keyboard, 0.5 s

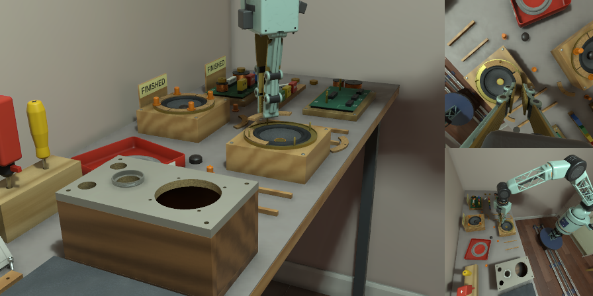R 91 359 1130, 0 100 1, -32 -1 95, 18. Camera 1316, -1 38 93, 100 2 0

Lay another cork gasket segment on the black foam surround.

> a1 f16 x3
